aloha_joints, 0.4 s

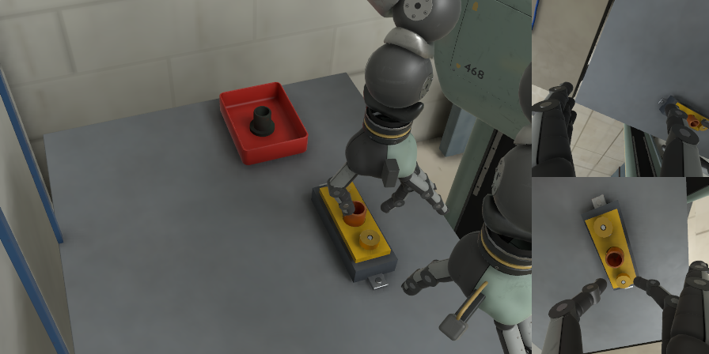R joints 130 17 -105 117 -69 31 49, 411 -23 103, 1 0 -100, -79 61 -1, 38, tips 0 -29 145, 23 96 135, 0 27 147, -23 100 131. L joints 144 27 -129 98 -75 44 -119, 523 200 183, 0 0 -100, 0 -100 0, 126, tips 0 76 145, 23 -74 147, 0 -74 147, -23 -74 147. Torso joints 604. Base. Camera 915 284 785, -47 -48 -74, -73 68 2
[2.508, 0.474, -2.250, 1.719, -1.302, 0.770, -2.080, 1.00, 0.000, 0.076, 0.145, 0.023, -0.074, 0.147, 0.000, -0.074, 0.147, -0.023, -0.074, 0.147, 2.261, 0.288, -1.829, 2.047, -1.210, 0.545, 0.863, 0.30, 0.000, -0.029, 0.145, 0.023, 0.096, 0.135, 0.000, 0.027, 0.147, -0.023, 0.100, 0.131, 0.604, 0.000, 0.000, 0.000]

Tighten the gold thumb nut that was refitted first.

[2.508, 0.474, -2.250, 1.718, -1.302, 0.771, -2.080, 1.00, 0.000, 0.076, 0.145, 0.023, -0.074, 0.147, 0.000, -0.074, 0.147, -0.023, -0.074, 0.147, 2.313, 0.403, -1.865, 2.182, -1.179, 0.545, 0.591, 0.30, 0.000, -0.029, 0.145, 0.023, 0.101, 0.130, 0.000, 0.028, 0.147, -0.023, 0.102, 0.130, 0.604, 0.000, 0.000, 0.000]
